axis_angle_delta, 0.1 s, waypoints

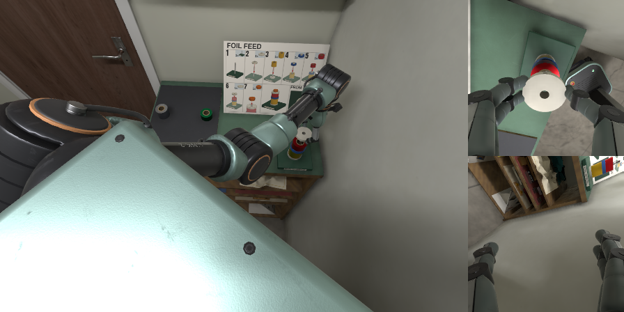R 166 -186 27, 77 36 -52, 57 -2 82, 126, tips 0 -75 146, 12 74 147, -12 74 147. L 605 125 174, -1 1 -100, -64 -77 0, 46, tips 0 32 145, 12 -31 146, -12 -33 146. Base. Head 39 61. Camera 103 39 822, 37 30 -88, 63 -78 0

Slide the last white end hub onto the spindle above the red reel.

right position: -0.1 0.0 0.0; rotation: 0.15 -0.99 -0.01 0.7; thumb: 0.0 0.0 0.0
left position: 0.2 -0.1 -1.4; rotation: -0.32 -0.66 0.68 0.9; gripper: 3.2; thumb: 0.0 -1.4 -0.3; index: 0.0 0.9 -0.2; middle: 0.0 1.1 -0.2
base: 0.0 0.0 0.0
